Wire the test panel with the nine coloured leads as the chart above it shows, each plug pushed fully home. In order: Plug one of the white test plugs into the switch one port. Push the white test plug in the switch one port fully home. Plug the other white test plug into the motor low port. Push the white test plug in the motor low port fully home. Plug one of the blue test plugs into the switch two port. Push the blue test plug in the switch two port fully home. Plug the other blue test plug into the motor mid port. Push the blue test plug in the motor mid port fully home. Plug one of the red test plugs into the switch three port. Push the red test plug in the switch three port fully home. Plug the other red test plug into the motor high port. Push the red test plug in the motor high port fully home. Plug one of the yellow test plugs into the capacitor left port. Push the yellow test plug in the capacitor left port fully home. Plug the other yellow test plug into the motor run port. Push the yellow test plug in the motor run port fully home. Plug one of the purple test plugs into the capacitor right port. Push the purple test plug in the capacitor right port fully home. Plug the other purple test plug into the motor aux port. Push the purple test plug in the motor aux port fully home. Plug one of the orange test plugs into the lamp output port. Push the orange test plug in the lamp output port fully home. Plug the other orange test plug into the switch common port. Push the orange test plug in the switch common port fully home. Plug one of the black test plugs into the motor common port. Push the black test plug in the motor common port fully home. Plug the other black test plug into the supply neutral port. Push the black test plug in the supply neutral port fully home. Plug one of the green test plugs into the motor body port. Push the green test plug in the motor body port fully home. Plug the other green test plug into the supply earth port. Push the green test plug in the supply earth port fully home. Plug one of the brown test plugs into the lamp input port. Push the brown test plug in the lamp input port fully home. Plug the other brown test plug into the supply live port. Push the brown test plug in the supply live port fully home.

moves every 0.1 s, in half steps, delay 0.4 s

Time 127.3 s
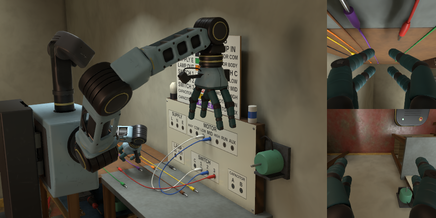C512 R529563515500600500454500589112t519434631i519566631m481566631r481434631e466536481 L454657735467564569410500457022t518519632i519481631m481481631r481519631e395616693

hold
hold
L489490502
L477480500
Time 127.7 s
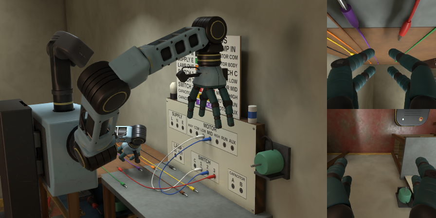C512 R529563515500600500454500589112t519434631i519566631m481566631r481434631e466536481 L453657735467564569410500457022t518519632i519481631m481481631r481519631e395616694

L452470501
L425466503500498500500
L404474507
L396488511
